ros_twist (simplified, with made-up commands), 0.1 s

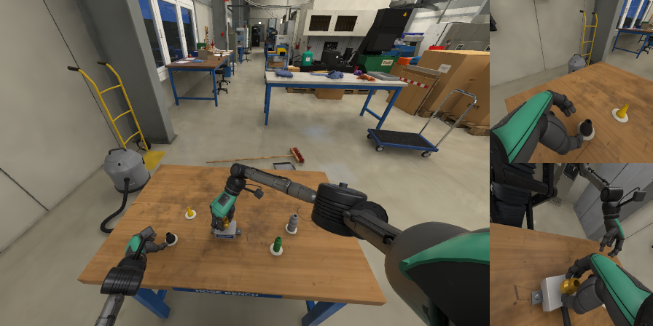R 480 -74 822, 0 0 -100, -48 88 0, 27, tips 15 25 125, 24 67 125, 6 67 126, -10 40 66, -21 39 59. L 479 168 828, 45 -43 -78, -70 -72 0, 43, tips 15 -18 124, 24 -76 125, 7 -76 125, -10 -40 66, -22 -39 60. Camera 100 -27 1416, 75 -25 -61, -30 -95 1

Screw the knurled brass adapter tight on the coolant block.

right_twist: {linear: {x: 0.000, y: 0.001, z: -0.005}, angular: {x: -0.01, y: 0.00, z: -1.51}}
right_gripper: {position: 0.017}
right_thumb: {thumb_x: 0.009, thumb_y: 0.085, thumb_z: -0.028}
right_index: {index_x: -0.005, index_y: -0.022, index_z: -0.010}
right_middle: {middle_x: 0.000, middle_y: -0.031, middle_z: -0.018}
right_ring: {ring_x: 0.000, ring_y: 0.000, ring_z: 0.000}
right_little: {little_x: 0.000, little_y: 0.000, little_z: 0.000}
left_twist: {linear: {x: 0.000, y: 0.000, z: 0.000}, angular: {x: 0.00, y: 0.00, z: 0.00}}
left_gripper: {position: 0.043}
left_thumb: {thumb_x: 0.000, thumb_y: 0.000, thumb_z: 0.000}
left_index: {index_x: 0.000, index_y: 0.000, index_z: 0.000}
left_middle: {middle_x: 0.000, middle_y: 0.000, middle_z: 0.000}
left_ring: {ring_x: 0.000, ring_y: 0.000, ring_z: 0.000}
left_little: {little_x: 0.000, little_y: 0.000, little_z: 0.000}
